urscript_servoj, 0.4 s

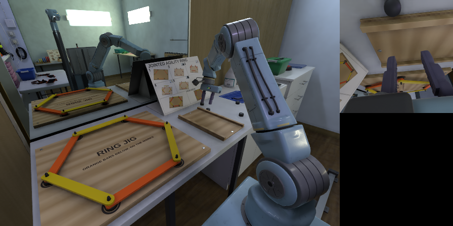R joints 20 36 -19 85 -2 92 8, 528 -237 77, -5 32 -95, -99 -15 0, 36. Torso joints 412. Base. Camera 25 400 399, 70 -56 -44, -63 -77 -3
servoj([0.3464, 0.6269, -0.3394, 1.4801, -0.0386, 1.5995, 0.1367])
rq_move(129)
set_torso([0.412])
set_base([0.000, 0.000, 0.0000])

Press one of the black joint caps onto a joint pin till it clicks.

servoj([0.4436, 0.7402, -0.3552, 1.3356, 0.0045, 1.6556, 0.1596])
